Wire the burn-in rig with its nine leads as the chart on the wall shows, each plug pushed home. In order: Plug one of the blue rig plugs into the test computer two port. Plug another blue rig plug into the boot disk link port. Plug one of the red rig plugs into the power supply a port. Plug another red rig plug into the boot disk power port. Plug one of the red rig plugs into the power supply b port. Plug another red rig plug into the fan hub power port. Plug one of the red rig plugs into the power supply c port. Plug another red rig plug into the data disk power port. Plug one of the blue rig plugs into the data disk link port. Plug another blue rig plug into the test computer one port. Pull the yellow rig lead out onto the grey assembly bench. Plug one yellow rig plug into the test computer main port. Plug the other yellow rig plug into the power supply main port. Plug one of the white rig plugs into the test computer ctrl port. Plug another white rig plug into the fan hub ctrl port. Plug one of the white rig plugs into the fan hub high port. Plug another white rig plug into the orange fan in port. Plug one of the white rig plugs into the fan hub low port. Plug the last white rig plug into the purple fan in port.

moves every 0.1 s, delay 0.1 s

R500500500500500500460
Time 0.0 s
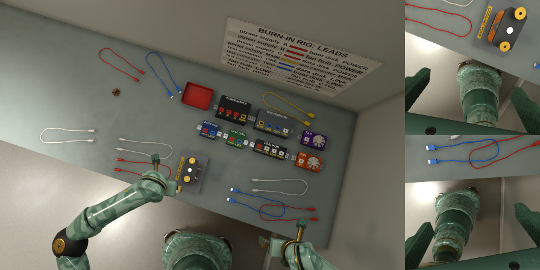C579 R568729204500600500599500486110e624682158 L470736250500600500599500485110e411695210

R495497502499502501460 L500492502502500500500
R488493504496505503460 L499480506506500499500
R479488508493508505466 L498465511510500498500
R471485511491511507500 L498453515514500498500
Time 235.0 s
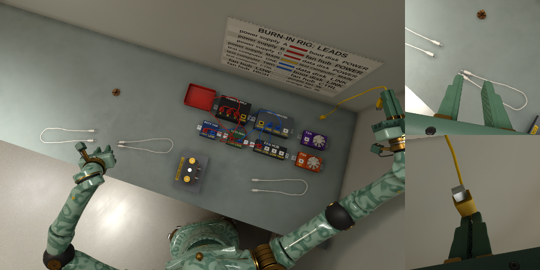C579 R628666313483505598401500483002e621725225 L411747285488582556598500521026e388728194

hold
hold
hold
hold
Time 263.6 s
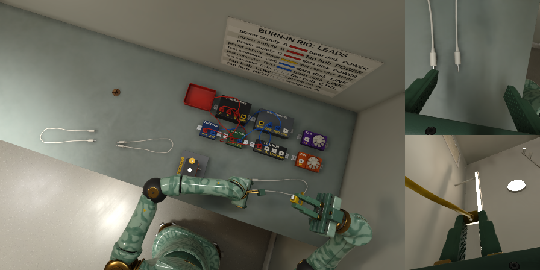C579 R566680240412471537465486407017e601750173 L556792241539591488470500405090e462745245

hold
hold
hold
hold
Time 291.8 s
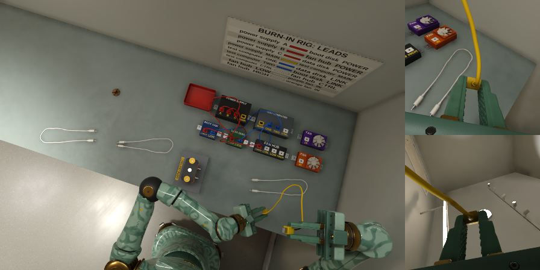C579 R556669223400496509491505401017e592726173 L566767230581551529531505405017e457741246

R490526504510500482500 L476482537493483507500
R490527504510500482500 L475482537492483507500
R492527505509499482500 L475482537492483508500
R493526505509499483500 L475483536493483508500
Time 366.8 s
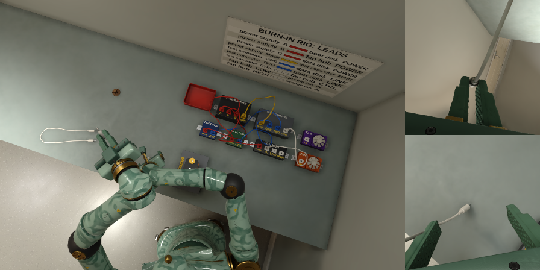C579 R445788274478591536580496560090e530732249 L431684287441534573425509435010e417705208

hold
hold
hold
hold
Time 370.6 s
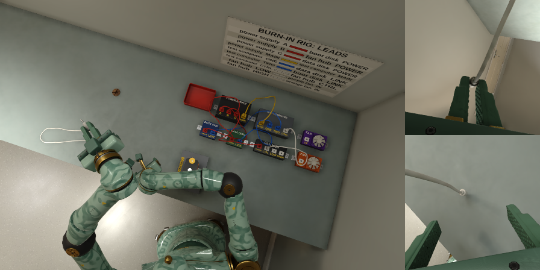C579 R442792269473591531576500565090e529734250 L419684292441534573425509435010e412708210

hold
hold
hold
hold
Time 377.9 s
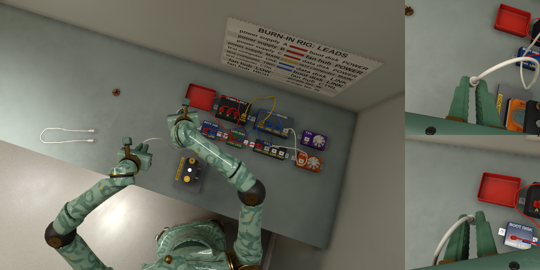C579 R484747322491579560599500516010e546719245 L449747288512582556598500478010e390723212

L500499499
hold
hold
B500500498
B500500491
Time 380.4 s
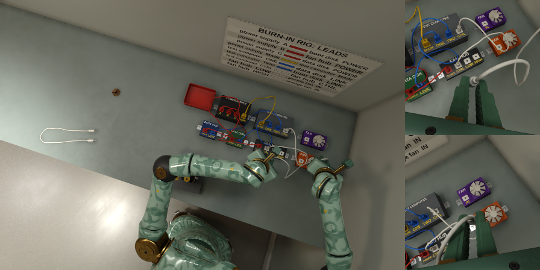C579 R620747274537579549581499441010e608719177 L571747275549582530553500415010e475723264

hold
hold
hold
hold
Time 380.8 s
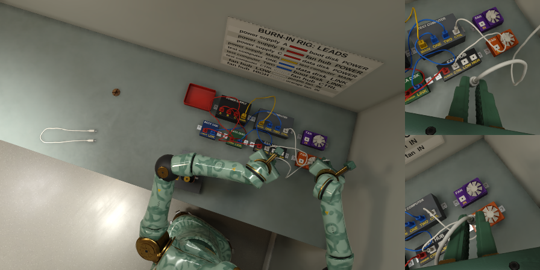C579 R621747274537579549580499440010e608719176 L571747275549582530552500415010e476723265

R497511496
R493523492
R490538488
R488546486500499501500
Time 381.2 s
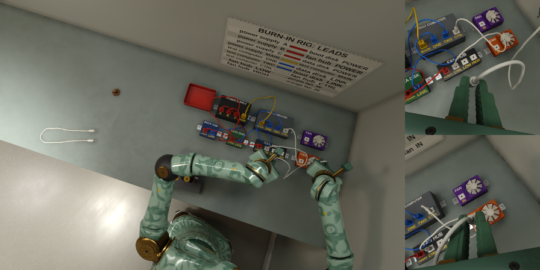C579 R620751272537579549580499440010e610720174 L571747275549582530552500415010e476723265

R487551485
R488551486
R490552490
R494550495
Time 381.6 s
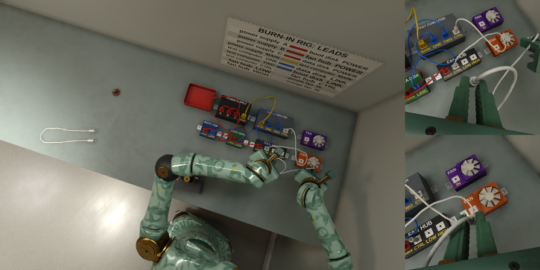C579 R615774266537579549581500441010e619728170 L572747275549582530552500415010e476723265

R501540506
R509526516
R511514519500499500500
R511507516
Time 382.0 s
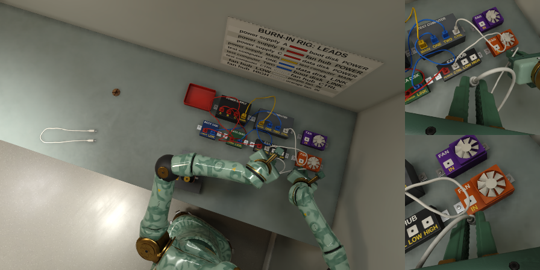C579 R615789269536579549581500441010e619734174 L572747275549582530552500415010e476723265

R508502512
R506501509
R503500505
hold
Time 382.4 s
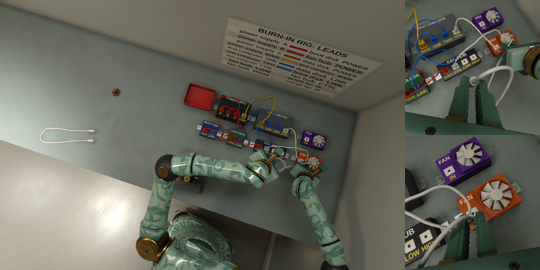C579 R619791275536579549581500441010e618738178 L572747275549582530552500415010e476723265

hold
hold
R502507506501500499500
R504515511
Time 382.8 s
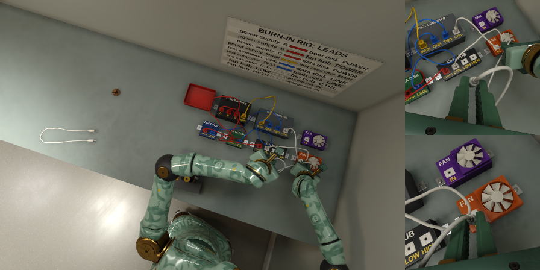C579 R619791276536579550581500441010e618738178 L572747275549582530552500415010e476723265

R504519510
R502516505500500499500
R500509501
hold
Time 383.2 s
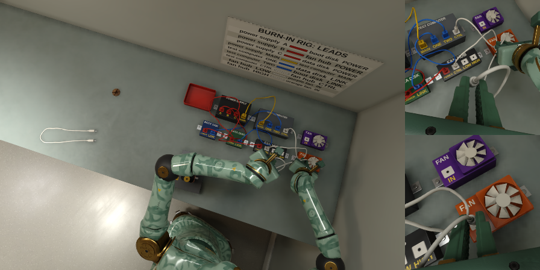C579 R621799279537578550581499441010e616742181 L572747275549582530552500415010e476723265

hold
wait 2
R500500500
R501502500
R500504499
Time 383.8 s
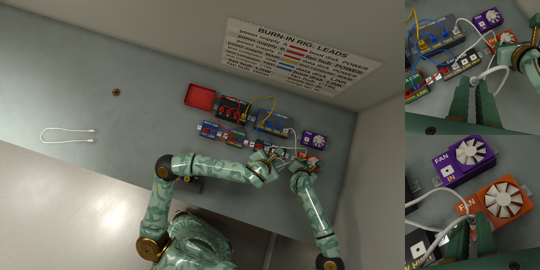C579 R621799279537578550581499441010e616743182 L572747275549582530552500415010e476723265

R500505499
R499507499
R500508500
R500506499
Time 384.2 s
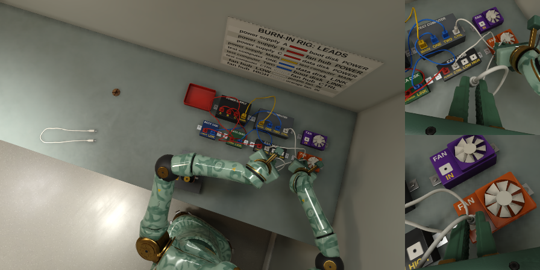C579 R621801279537578550581499442010e616744182 L572747275549582530552500415010e476723265

hold
hold
hold
R500505500
R501508500
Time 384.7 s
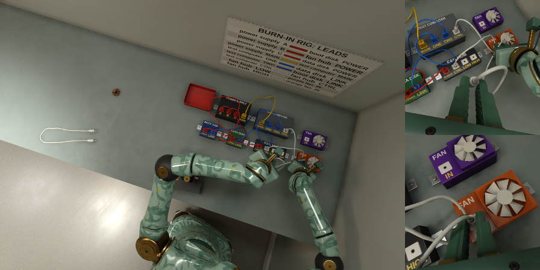C579 R621802279537578551581499442010e616745182 L571747275549582530552500415010e476723265

R501512501
R501515501
R501514500
R501513500
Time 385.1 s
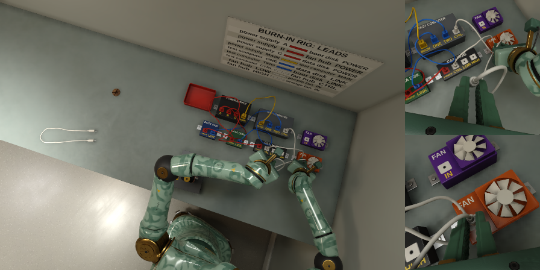C579 R621803280538577551581499441010e616745182 L571747275549582530552500415010e476723265

hold
hold
R501512500498500501500
R501515500
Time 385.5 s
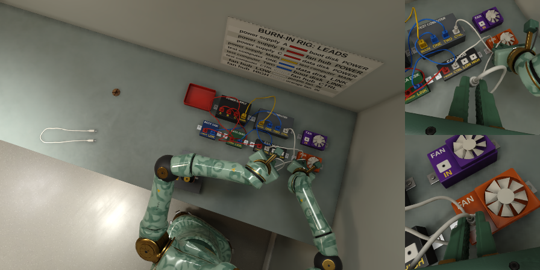C579 R621804280537577551581499442010e616746182 L571747275549582530552500415010e476723265

hold
R501516500
hold
hold
R500507499
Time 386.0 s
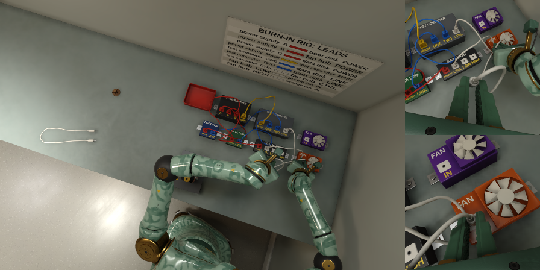C579 R621804280538577552581499442010e616746182 L571747275549582530552500415010e476723265

R500501498497500501510
R499499498
hold
hold
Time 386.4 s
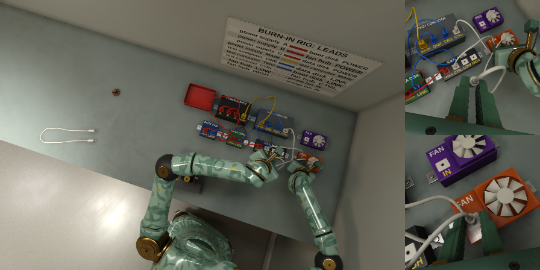C579 R621804279537578550581499442020e616745182 L572747275549582529552500415010e476723265

hold
R500500500
hold
hold
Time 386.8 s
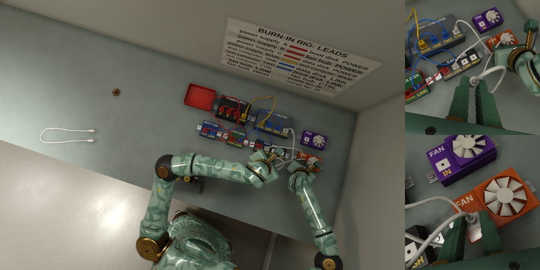C579 R621804279537579549581499442020e616745182 L572747275549582530552500415010e476723265

hold
R496490495
R492478489500501500500
R491464483500502500500
R493457480500503499500 L500501499
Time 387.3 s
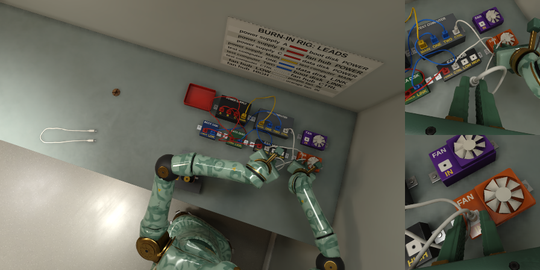C579 R619798276537579549581499441020e617739179 L572747275549582530552500415010e476723265

R501452480499506498500 L504510498500496500500
R510452481498510498500 L509520496501492500500
R516452480498513498500 L514532493501489499500
R519453478498515499500 L518541491501486499500
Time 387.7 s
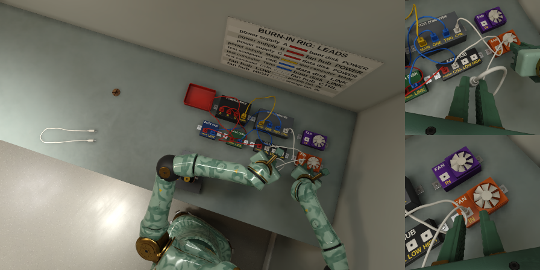C579 R620781269543578545576496435020e617730175 L573751275547582533557500418010e478724264

R517454475499515500500 L519545491501484499500
R513455472499515501500 L520545491501484499500
R508456469500515503500 L519545492501485499500
R504458467501515504500 L520545495500487500500
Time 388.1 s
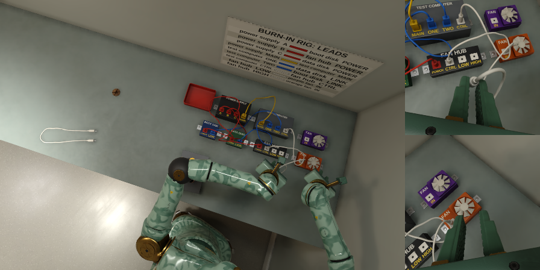C579 R627762259551579534561495421020e614719169 L581769272540581543573500432010e489727262

R501466471501513505500 L521542502500492500500
R499475477501510504500 L522537510
R498487487500505503500 L518526519
R499495495500502501500 L513514524
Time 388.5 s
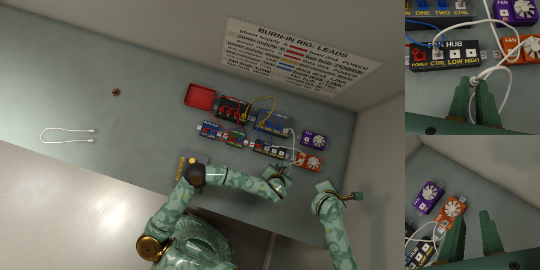C579 R627747247552581526545500411020e612710161 L591788273534581548581501442010e502737259

L508505523
L506501519
L504500514
L503500510
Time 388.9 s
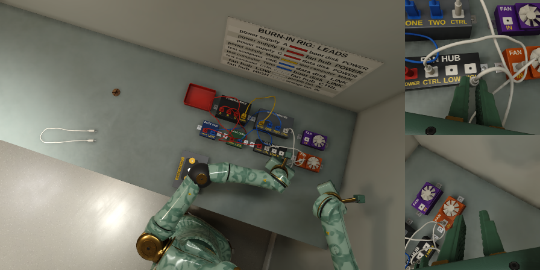C579 R627747247552582525544500410020e612710161 L595791281534581548581500441010e504741259

L501500506
hold
hold
hold
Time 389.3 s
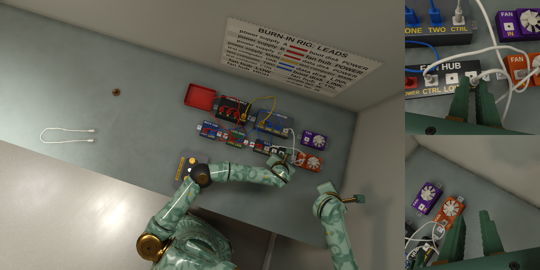C579 R627747247552582525544500410020e612710161 L595791284534581548581500441010e505742259

L505507505501500499500
L510515511
L509520510
L505516505
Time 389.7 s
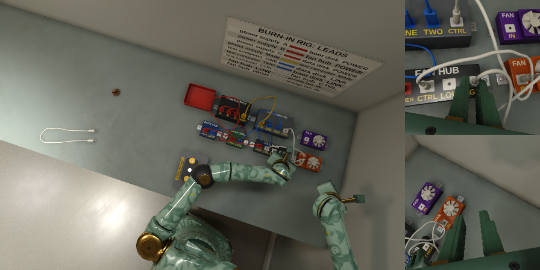C579 R627747247552582525544500410020e612710161 L598795287535580548581500441010e506745258

L501509501
hold
hold
hold
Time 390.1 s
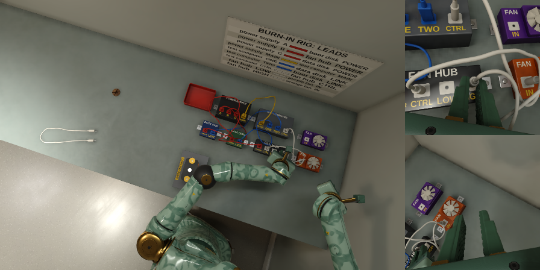C579 R627747247552582525544500410020e612710161 L599799288535580549581500441010e508749258

L500500500
L500502500
L500504500
L500505499
L500507499
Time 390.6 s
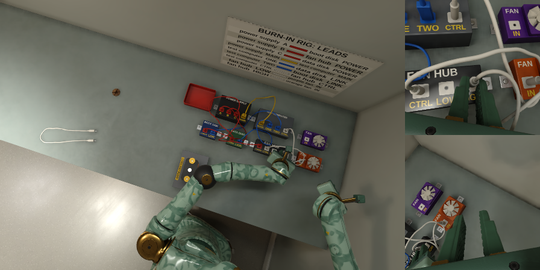C579 R627747247552582525544500410020e612710161 L599800288535580549581500441010e508749258

L500509499
L500510499
hold
R500499500
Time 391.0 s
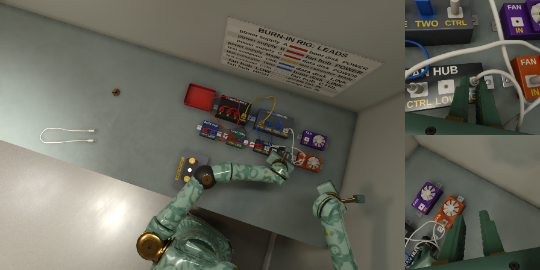C579 R627747247552582525544500410020e612710161 L599802288535580549581500441010e508750258

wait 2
L501505501
L501508501e502502499
L502512501e503503498
L502515502
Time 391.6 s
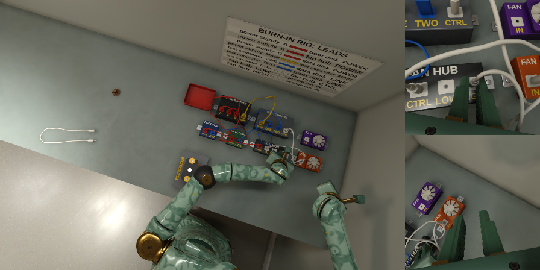C579 R627747246552582526544500410020e612710161 L599803288535580549581500441010e508750258

hold
hold
hold
hold
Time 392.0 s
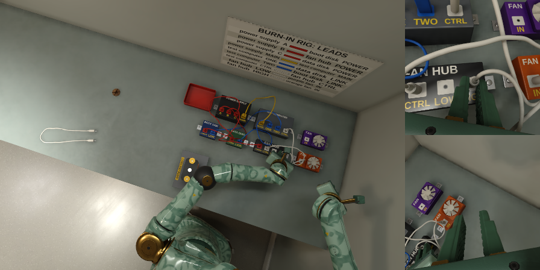C579 R627747246552582526544500410020e612710161 L599804288536579550581500441011e508751257

L501513501
L501515501
L501516501
hold
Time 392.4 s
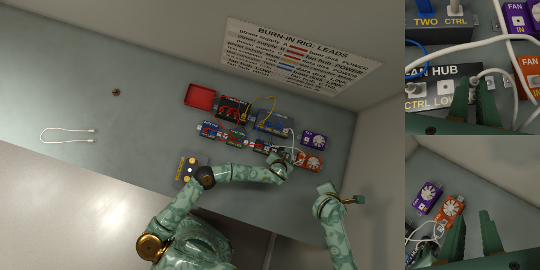C579 R627747246552582526544500410020e612710161 L599804288536579550581500442011e508751258

hold
L500508500
L500500499497500502510
L499498499
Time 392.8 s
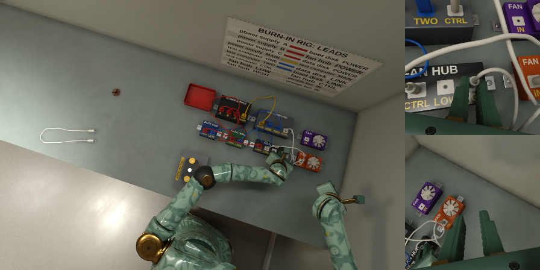C579 R627747246552582526544500410020e612710161 L599804288536579550581500442010e508751258

L499497499
hold
hold
hold
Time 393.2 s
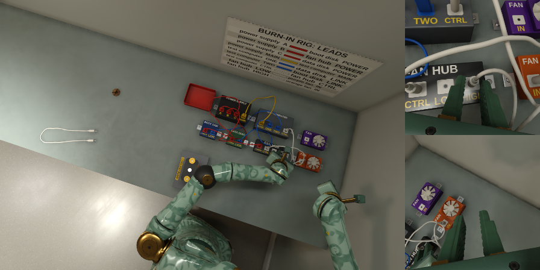C579 R627747247552582525544500410020e612710161 L599804288535580549581500442021e508750258

hold
L500499499
L498493496
L494483492
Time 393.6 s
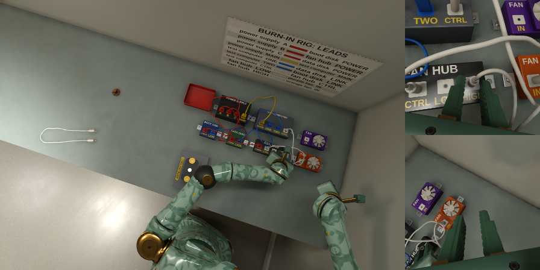C579 R627747247552582525544500410020e612710161 L599804288535580549581500442021e508750258

L488473488498498499500
L483466485493494497500
L482469486489491494500
L484478491486489493500
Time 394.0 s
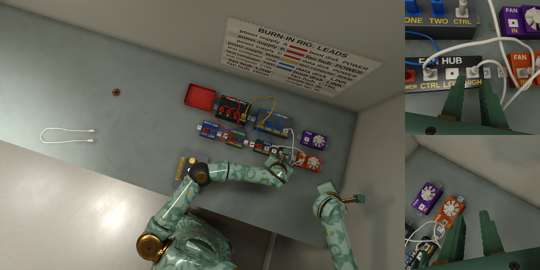C579 R627747247552582525544500410020e612710161 L594792283535582545584494446021e504744260

L486488496485488493519
L489494498485487493500
L490496498485487493500
L491495499485488493500e486496506
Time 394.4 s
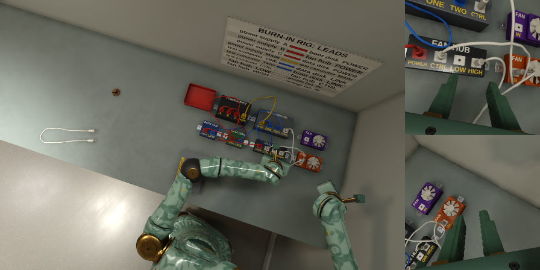C579 R627747247552582525544500410020e612710161 L589788281537586534590475464040e496740263

L490494499485488493500e486495506
L491494498485488493500e486500507
L491492498485487493500e486501507
L491492498485488494500
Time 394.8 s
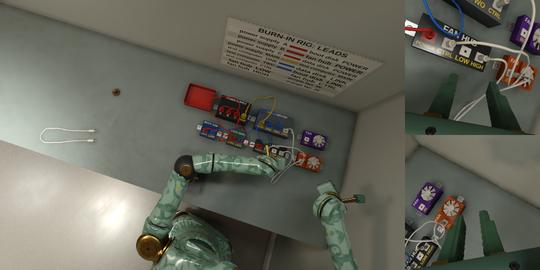C579 R627747247552582525544500410020e612710161 L585785280542588522591460487040e491739266

L491490498485488494500
L490490497485488494500
L490488497485488494500
L491487497485488494500
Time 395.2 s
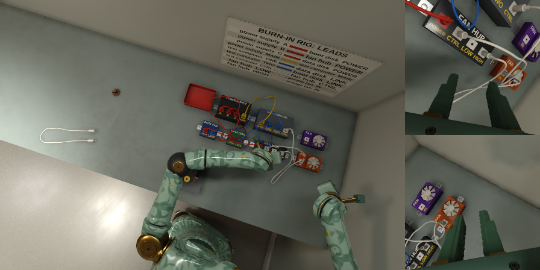C579 R627747247552582525544500410020e612710161 L581782280547588511587452513040e484739268

L490487497485488494500
L489487497484489495500
L489485496484489495500
L489484496484489495500
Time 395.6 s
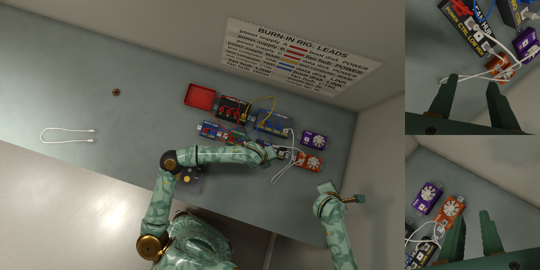C579 R627747247552582525544500410020e612710161 L576775278554584499577452541040e476738271

L489483495484489495500
L488482496483489495500
L487481496483490496500
L486481495483490496500
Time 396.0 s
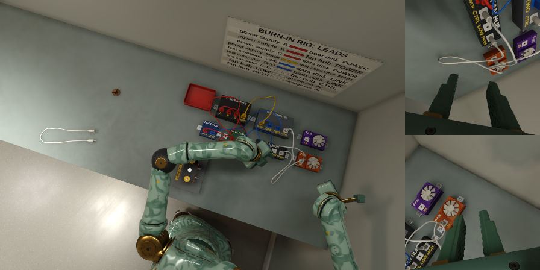C579 R627747247552582525544500410020e612710161 L572769277560579489567457561040e470738272

L486480494483490496500
L485479494483490496500
L484478494483491496500
L484478494482492497500
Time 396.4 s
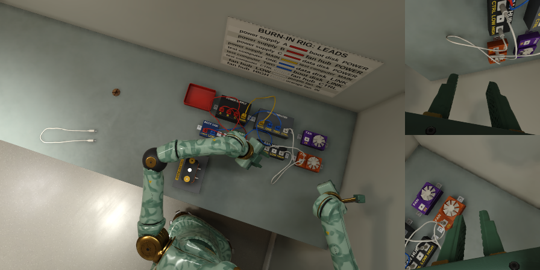C579 R627747247552582525544500410020e612710161 L566761275567572480555471578040e462738273

L483478493482492497500
L482477493482492497500
L482478493483493497500
L485482494486495498500
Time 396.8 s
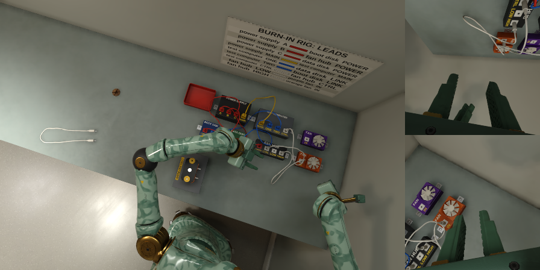C579 R627747247552582525544500410020e612710161 L559752272573562471544490589040e453738272

L490489496491497499500
L495495498
L499498499499500500500
hold
